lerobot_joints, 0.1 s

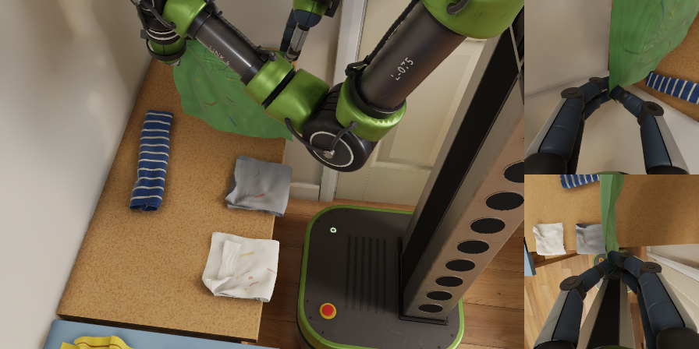R joints -23 -31 146 35 -82 111, 296 -67 1046, 29 8 -95, 4 -100 -8, 0, tips 0 -5 146, 12 3 147, -12 3 147. L joints -24 12 107 3 -112 -60, 508 -64 1061, 13 -71 -69, 0 69 -72, 0, tips 0 5 145, 12 -4 147, -12 -5 147. Torso joints 744. Base. Camera 228 659 1697, 10 -56 -82, -99 -14 -3
{"right_j1.pos": -23.0, "right_j2.pos": -31.0, "right_j3.pos": 145.7, "right_j4.pos": 35.2, "right_j5.pos": -82.3, "right_j6.pos": 110.8, "right_grip.pos": 0, "right_thumb_x.pos": 0.0, "right_thumb_y.pos": -4.8, "right_thumb_z.pos": 145.7, "right_index_x.pos": 11.5, "right_index_y.pos": 3.3, "right_index_z.pos": 146.8, "right_middle_x.pos": -11.5, "right_middle_y.pos": 3.2, "right_middle_z.pos": 147.3, "left_j1.pos": -23.6, "left_j2.pos": 12.4, "left_j3.pos": 107.4, "left_j4.pos": 3.2, "left_j5.pos": -112.0, "left_j6.pos": -60.1, "left_grip.pos": 0, "left_thumb_x.pos": 0.0, "left_thumb_y.pos": 4.5, "left_thumb_z.pos": 145.2, "left_index_x.pos": 11.5, "left_index_y.pos": -3.6, "left_index_z.pos": 146.7, "left_middle_x.pos": -11.5, "left_middle_y.pos": -5.1, "left_middle_z.pos": 147.1, "t1.pos": 744.0, "forward.pos": 0.0, "left.pos": 0.0, "turn_left.pos": 0.0}

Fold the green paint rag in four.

{"right_j1.pos": -25.9, "right_j2.pos": -29.9, "right_j3.pos": 146.8, "right_j4.pos": 31.7, "right_j5.pos": -83.5, "right_j6.pos": 117.2, "right_grip.pos": 0, "right_thumb_x.pos": 0.0, "right_thumb_y.pos": 18.5, "right_thumb_z.pos": 132.0, "right_index_x.pos": 11.5, "right_index_y.pos": -13.2, "right_index_z.pos": 138.2, "right_middle_x.pos": -11.5, "right_middle_y.pos": -15.8, "right_middle_z.pos": 137.2, "left_j1.pos": -24.3, "left_j2.pos": 12.4, "left_j3.pos": 106.9, "left_j4.pos": 1.8, "left_j5.pos": -111.8, "left_j6.pos": -59.9, "left_grip.pos": 0, "left_thumb_x.pos": 0.0, "left_thumb_y.pos": -17.2, "left_thumb_z.pos": 132.8, "left_index_x.pos": 11.5, "left_index_y.pos": 13.0, "left_index_z.pos": 137.8, "left_middle_x.pos": -11.5, "left_middle_y.pos": 12.9, "left_middle_z.pos": 137.7, "t1.pos": 744.0, "forward.pos": 0.2, "left.pos": 0.0, "turn_left.pos": 0.0}
